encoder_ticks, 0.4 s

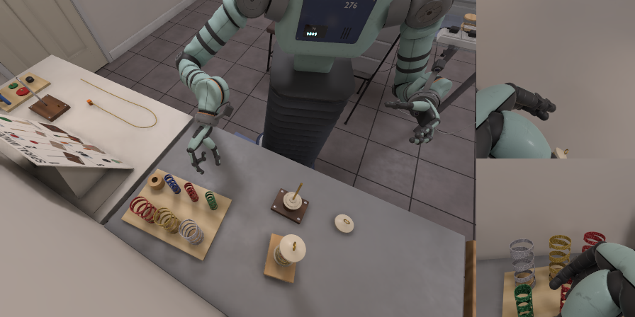R joints 17 49 -13 121 43 -85 127, 513 -291 163, 51 44 -74, 65 -76 -1, 24, tips 13 14 105, 13 63 105, 5 37 62. L joints 1 24 -4 141 46 -38 100, 412 152 310, 38 -91 14, -92 -39 -1, 81, tips 13 10 103, 18 -89 104, 3 -89 105. Torso joints 269. Camera 784 -149 681, -51 -11 -85, -16 99 -3
2244,2611,1903,3428,2532,1080,3498,24,13,14,105,13,63,105,5,37,62,2055,2322,2007,3648,2569,1613,3190,81,13,10,103,18,-89,104,3,-89,105,269

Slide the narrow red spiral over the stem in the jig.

2183,2648,1976,3390,2515,1118,3514,23,13,15,105,13,63,105,5,37,62,2054,2322,2006,3647,2569,1615,3189,81,13,10,103,18,-89,104,3,-89,105,270
